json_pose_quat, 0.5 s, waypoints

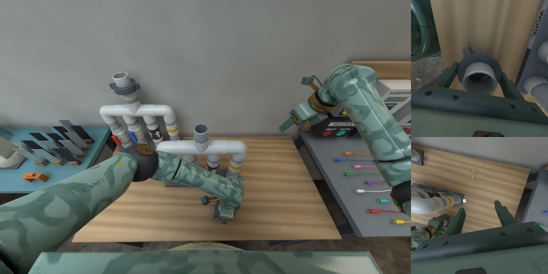R 498 -316 1071, 26 14 -96, 43 -90 -1, 66. L 281 -84 781, 0 -1 -100, 98 -18 0, 89. Base. Head 0 50. Camera 116 0 1457, 64 0 -77, 0 -100 0
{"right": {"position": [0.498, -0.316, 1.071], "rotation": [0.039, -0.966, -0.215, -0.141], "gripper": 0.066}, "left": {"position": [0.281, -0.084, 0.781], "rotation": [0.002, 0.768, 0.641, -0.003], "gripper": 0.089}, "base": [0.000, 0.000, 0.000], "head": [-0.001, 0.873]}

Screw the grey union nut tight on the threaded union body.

{"right": {"position": [0.499, -0.317, 1.071]}, "left": {"position": [0.281, -0.082, 0.782], "rotation": [0.002, 0.768, 0.640, -0.003], "gripper": 0.104}}
